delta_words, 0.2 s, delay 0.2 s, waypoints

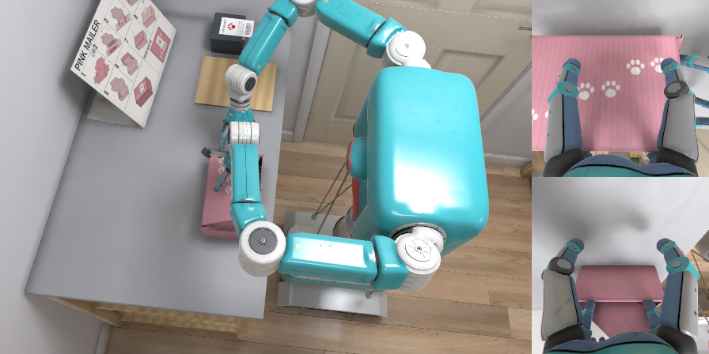R -23 1199 667, -2 92 -40, 67 -28 -68, 122, tips 0 -68 123, 68 0 123, 0 68 123, -68 0 123. L -26 1135 527, -8 100 0, -67 -5 74, 126, tips 0 73 123, 73 0 124, 0 -75 122, -75 0 122. Base. Camera 2115, 4 91 41, 100 -5 0

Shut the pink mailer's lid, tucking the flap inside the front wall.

R right 1 down 8 away 2 tipaway 2 close 16t500500499i500500500m500486503r503500502 L right 6 down 26 near 1 tipleft 7 close 6i500500500m500505502r507500503 B500500500
